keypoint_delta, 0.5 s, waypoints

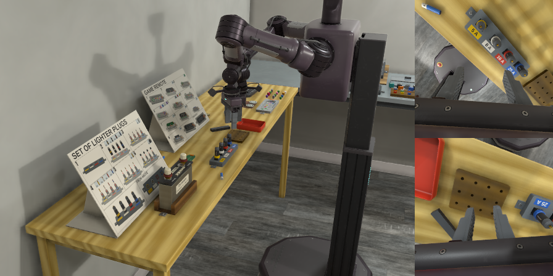R 153 753 1990, 0 100 0, 3 0 -100, 28. L 101 690 1755, 1 100 0, -33 0 95, 60. Base. Camera 1661, 0 40 92, 100 -1 0

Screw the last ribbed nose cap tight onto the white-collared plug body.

done
